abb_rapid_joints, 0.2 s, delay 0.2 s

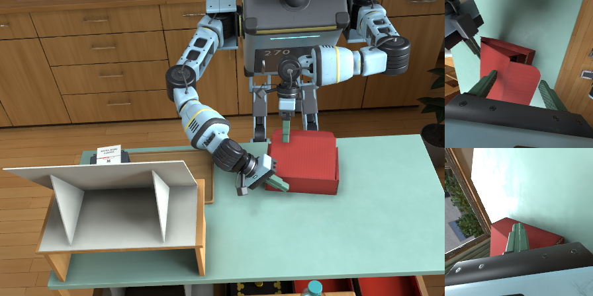R joints 118 28 -96 61 139 -53 20, 679 -82 55, 11 78 -62, -8 -61 -79, 0. L joints 132 6 -93 99 75 -85 -4, 509 -60 112, 40 -5 -91, -90 13 -41, 88. Torso joints 327. Base. Camera 1599 -212 1184, -70 -3 -72, 1 100 -6
T_ROB_R: MoveAbsJ [117.8,28.1,-95.9,60.7,138.6,-52.7,20.2], vmax, fine, tool0;
T_ROB_R: g_MoveTo 0.0;
T_ROB_L: MoveAbsJ [131.9,6.3,-92.6,99.0,75.2,-85.1,-4.3], vmax, fine, tool0;
T_ROB_L: g_MoveTo 87.7;
Set_torso [326.7];
Set_base [0.0,0.0,0.0];

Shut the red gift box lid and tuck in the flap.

T_ROB_R: MoveAbsJ [118.0,29.8,-96.4,64.8,137.6,-50.5,22.0], vmax, fine, tool0;
T_ROB_L: MoveAbsJ [131.5,5.7,-92.4,95.5,75.1,-84.5,-7.1], vmax, fine, tool0;
